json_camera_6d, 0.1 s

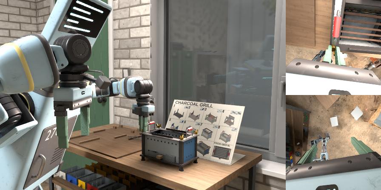R -164 100 698, 1 99 11, -20 11 -97, 110. L 1 167 1414, -1 99 12, 69 9 -72, 12. Base. Camera 482, 0 -99 -11
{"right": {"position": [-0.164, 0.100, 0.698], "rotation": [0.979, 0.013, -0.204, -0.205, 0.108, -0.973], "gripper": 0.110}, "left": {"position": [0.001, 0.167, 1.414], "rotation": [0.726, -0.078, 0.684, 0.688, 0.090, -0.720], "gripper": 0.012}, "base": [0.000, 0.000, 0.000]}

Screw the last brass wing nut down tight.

{"right": {"position": [-0.164, 0.100, 0.699], "rotation": [0.979, 0.013, -0.204, -0.205, 0.108, -0.973], "gripper": 0.110}, "left": {"position": [0.000, 0.167, 1.414], "rotation": [0.891, -0.052, 0.451, 0.454, 0.109, -0.885], "gripper": 0.000}, "base": [0.000, 0.000, 0.000]}
